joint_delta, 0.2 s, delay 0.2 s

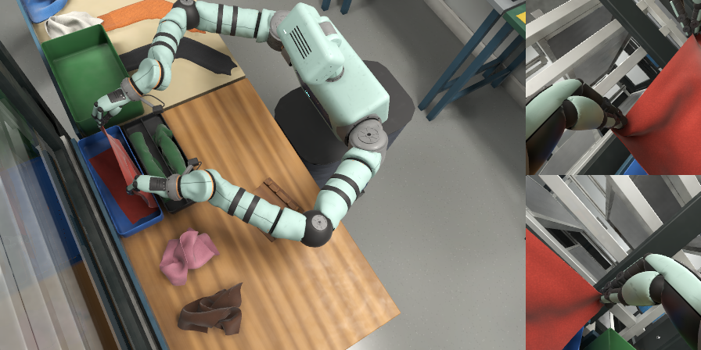R joints 104 62 -61 92 55 -74 86, 771 -174 957, 54 -1 -84, 84 0 54, 0, tips 15 38 105, 19 44 106, 5 36 104. L joints 108 56 -70 86 53 -37 68, 768 45 945, 52 -34 -79, -71 34 -61, 0, tips 12 -40 104, 18 -39 104, 3 -41 107. Torso joints 71. Base. Camera 741 506 1938, -27 -31 -91, -87 49 8

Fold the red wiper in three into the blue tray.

R491477496456474535481500t500524489i496481491m498495497 L494478493453498532471500t504478490i497514493m501511494
